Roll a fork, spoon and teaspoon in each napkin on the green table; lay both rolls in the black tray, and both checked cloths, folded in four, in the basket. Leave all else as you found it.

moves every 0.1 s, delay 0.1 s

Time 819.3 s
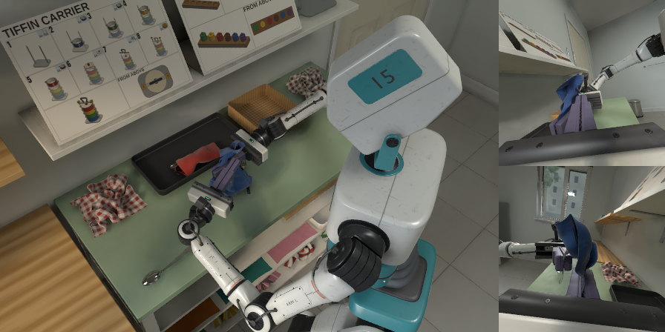C548 R477752471426509433432498574003e592724547 L496743477549482585587506452002e515769367

R498504499
R498504499
R498504499
R498505499
R498505498
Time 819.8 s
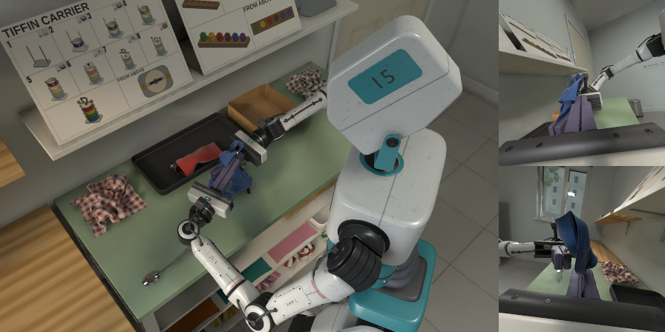C548 R477753471426509433432498574003e591725547 L496743477548482586587506452002e515769367

R498505498
R497504499
R497505499
R498505498
R498506498
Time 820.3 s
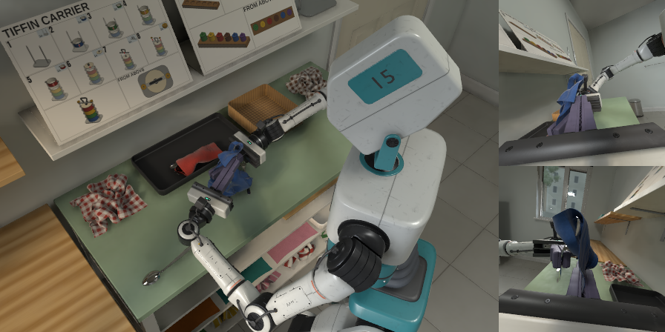C548 R476754471426509433432498574003e590726546 L496744477548482586588505452002e515769367

R498506498
R497506499
R497506499
R498507498
R498507498
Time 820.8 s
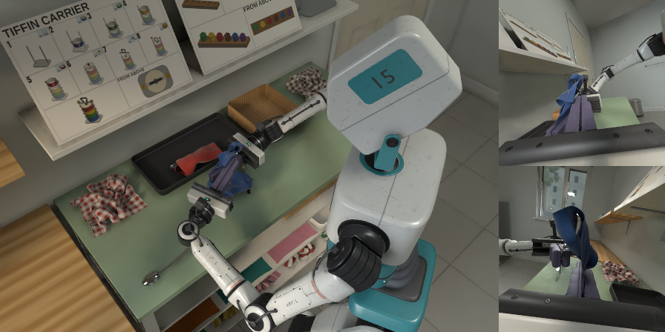C548 R475755470426508433432498574003e590726546 L495744477548483586588505452002e515769367

R497507499e496499499
R497507499
R497508499
R498507499
hold
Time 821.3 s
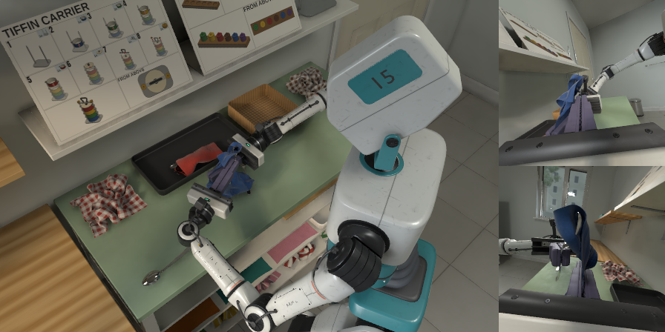C548 R474756470427508433432498574003e589726546 L495745477547483586588505453002e515769366

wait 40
R498506499
R497507499
R497508498
R497509498
R497509498
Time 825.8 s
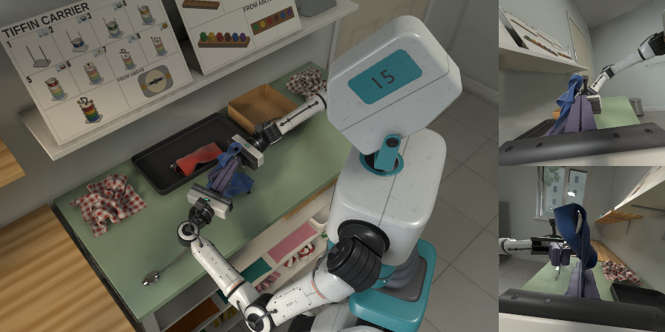C548 R474756470427508433432498574003e588727545 L495745477547483587588504453002e515769366

R497509498
R497510499
R497510499
R497510498
R496511498
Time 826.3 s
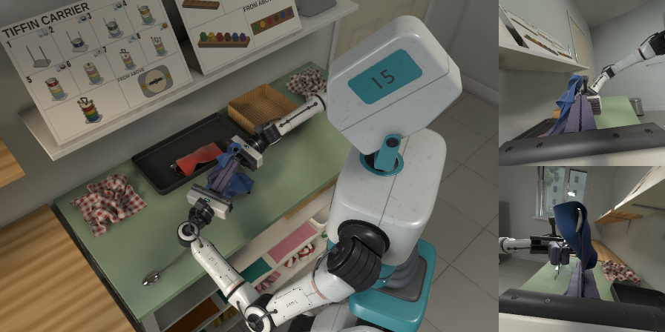C548 R473757470427508433432497574003e588728545 L495745477547484587588504453002e515769366

R496511499
R496511499
R497512498
R497512498
R496512498
